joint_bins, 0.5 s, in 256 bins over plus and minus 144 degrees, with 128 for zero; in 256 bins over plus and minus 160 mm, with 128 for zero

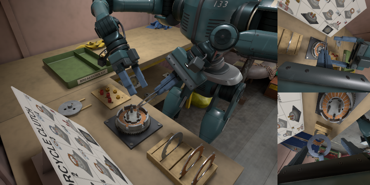R joints 95 31 -96 94 -62 52 -73, 472 25 195, -3 66 -75, -81 -46 -37, 110. L joints 94 56 -91 128 -111 53 -91, 453 99 214, 50 -47 -73, 0 -84 54, 1. Torso joints 394. Base. Camera 784 379 515, -54 -61 -58, -74 67 -1

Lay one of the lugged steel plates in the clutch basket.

127 130 128 130 131 123 129 255 126 129 129 128 127 123 129 1 127 128 128 128
